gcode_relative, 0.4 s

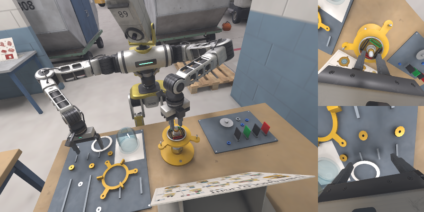R 395 -358 51, 9 1 -100, 0 -100 -1, 110. L 467 76 183, 0 0 -100, -37 93 0, 31. Base. Camera 928 -24 676, -78 6 -63, 16 98 -10

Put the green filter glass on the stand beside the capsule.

T2 G91 G1 X0.0 Y33.2 Z24.0 A-0.1 B0.4 C6.3 S31.1
